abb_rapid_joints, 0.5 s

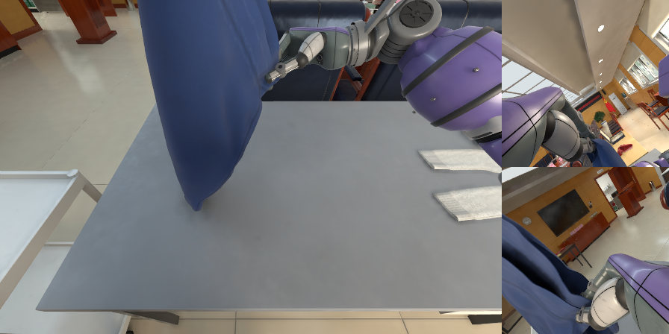R joints 101 41 -52 86 -51 62 -158, 534 -29 1060, -55 76 -34, 81 59 1, 0, tips 13 36 125, 22 48 125, 3 48 126, -12 47 122. L joints 139 20 -21 46 121 -95 -33, 501 85 1383, -6 -75 -66, 8 65 -76, 0, tips 15 -40 124, 22 -51 126, 4 -48 125, -12 -47 122. Torso joints 329. Base. Head 0 49. Camera 191 0 1207, 66 0 -75, 0 -100 0
T_ROB_R: MoveAbsJ [101.0,40.8,-51.6,85.8,-50.9,62.3,-158.5], vmax, fine, tool0;
T_ROB_R: g_MoveTo 0.0;
T_ROB_R: Set_thumb [13.4,36.4,124.8];
T_ROB_R: Set_index [21.6,47.6,124.8];
T_ROB_R: Set_middle [3.5,48.1,125.6];
T_ROB_R: Set_ring [-12.3,46.9,121.9];
T_ROB_L: MoveAbsJ [139.0,19.6,-21.2,46.1,121.1,-95.5,-33.0], vmax, fine, tool0;
T_ROB_L: g_MoveTo 0.0;
T_ROB_L: Set_thumb [15.3,-39.7,124.1];
T_ROB_L: Set_index [21.6,-50.7,125.8];
T_ROB_L: Set_middle [4.1,-48.0,125.0];
T_ROB_L: Set_ring [-12.4,-47.2,121.9];
Set_torso [329.3];
Set_base [0.0,0.0,0.0];
Set_head [-0.1,48.6];

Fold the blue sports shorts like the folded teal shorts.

T_ROB_R: MoveAbsJ [105.8,50.3,-48.7,92.9,-55.0,63.6,-156.5], vmax, fine, tool0;
T_ROB_R: g_MoveTo 0.4;
T_ROB_R: Set_thumb [21.6,82.3,97.4];
T_ROB_R: Set_index [17.0,21.3,109.9];
T_ROB_R: Set_middle [5.9,33.5,117.0];
T_ROB_R: Set_ring [-12.3,47.6,121.9];
T_ROB_L: MoveAbsJ [137.3,26.9,-24.9,59.4,118.4,-93.1,-29.5], vmax, fine, tool0;
T_ROB_L: Set_thumb [21.6,-82.4,97.5];
T_ROB_L: Set_index [17.8,-22.0,109.6];
T_ROB_L: Set_middle [5.2,-35.6,117.6];
T_ROB_L: Set_ring [-12.4,-47.7,121.9];
Set_torso [328.1];
Set_base [-0.1,0.0,0.0];
